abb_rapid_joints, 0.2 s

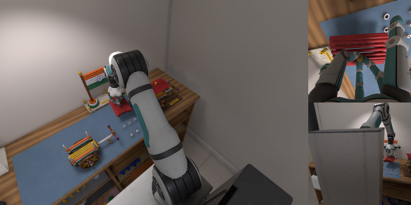R joints 12 48 81 0 51 -125, 679 -127 140, 0 0 -100, -40 92 0, 11, tips 0 -13 147, 101 -33 139, 8 12 147, -8 10 146, -101 -33 139. Torso joints 742. Base. Camera 4 135 887, 51 -43 -74, -65 -76 0
MoveAbsJ [11.6,48.1,80.6,-0.1,51.0,-125.1], vmax, fine, tool0;
g_MoveTo 10.8;
Set_thumb [0.0,-12.9,146.6];
Set_index [101.0,-32.6,139.3];
Set_middle [8.2,11.8,147.0];
Set_ring [-8.1,10.1,146.3];
Set_little [-101.3,-32.8,138.9];
Set_torso [742.4];
Set_base [0.0,0.0,0.0];

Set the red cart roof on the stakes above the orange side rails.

MoveAbsJ [9.3,42.2,84.8,-0.2,52.8,-116.3], vmax, fine, tool0;
g_MoveTo 0.0;
Set_thumb [0.0,-0.7,139.5];
Set_index [100.7,-32.8,139.4];
Set_middle [1.4,1.0,140.3];
Set_ring [-1.1,1.6,140.6];
Set_little [-98.3,-31.8,140.9];
